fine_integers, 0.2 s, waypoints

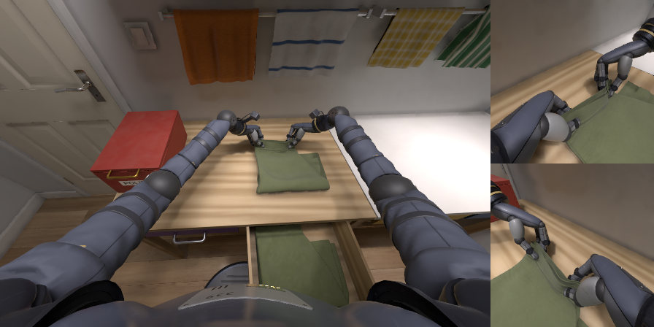R 653 -199 192, -32 42 -85, 90 42 -13, 1, tips 16 37 125, 22 53 127, 8 52 127, -13 47 122, -28 49 110. L 645 -73 192, -30 -46 -84, -92 36 13, 0, tips 22 -47 121, 17 -61 126, 4 -54 123, -13 -51 121, -28 -54 109. Base. Head 0 52. Camera 125 0 728, 62 0 -79, 0 -100 0
65343,-19946,19191,-14332,-21767,-2412,65,1630,3682,12522,2228,5317,12653,792,5177,12697,-1272,4722,12157,-2776,4903,10964,64531,-7311,19169,14954,-21094,2877,0,2234,-4733,12139,1694,-6136,12621,374,-5358,12316,-1252,-5128,12143,-2785,-5360,10909,0,0,0,9,9081

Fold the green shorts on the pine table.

65317,-20047,19097,-14334,-21771,-2402,0,1967,7595,10480,1828,2805,11449,478,3891,11982,-1259,4768,12153,-2776,4989,10964,64586,-7221,18938,15013,-21088,2905,0,2016,-7204,10666,1921,-3746,11648,470,-4921,12099,-1253,-5123,12144,-2773,-5406,10910,-4,0,-1,4,9082
